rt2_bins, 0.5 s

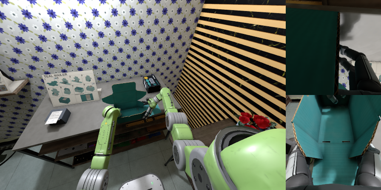R 599 -158 828, -2 76 -64, 100 2 0, 126, tips 18 -76 147, 18 76 145, -18 71 148, -18 -72 148. L 624 69 848, 59 0 -81, -2 100 -1, 5, tips 19 12 144, 18 -9 143, -18 -11 145, -18 10 144. Base. Camera 112 -23 1523, 69 -20 -70, -28 -96 0

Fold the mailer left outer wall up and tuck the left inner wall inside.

0 128 128 128 128 128 128 9 128 128 128 128 128 128 128 128 128 128 128 128 129 128 115 129 128 129 255 128 128 128 128 128 128 128 128 128 128 128 128 128 128 128
